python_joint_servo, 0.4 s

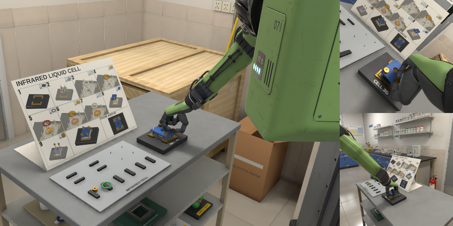R joints -47 62 55 15 86, 154 -675 45, 0 0 -100, 86 -51 0, 7, tips 19 31 106, 19 63 108, 6 45 69, -10 41 62. Torso joints 895. Base. Camera 320 457 658, -12 -90 -42, -99 10 7
arm.servo_j([-0.820, 1.081, 0.957, 0.260, 1.493])
arm.gripper.move(0.007)
arm.move_thumb(0.019, 0.031, 0.106)
arm.move_index(0.019, 0.063, 0.108)
arm.move_middle(0.006, 0.045, 0.069)
arm.move_ring(-0.010, 0.041, 0.062)
torso.move(0.895)
base.move(0.000, 0.000, 0.000)

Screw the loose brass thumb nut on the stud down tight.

arm.servo_j([-0.821, 1.083, 0.957, 0.260, 1.494])
arm.gripper.move(0.001)
arm.move_thumb(0.008, 0.036, 0.106)
arm.move_index(0.027, 0.057, 0.108)
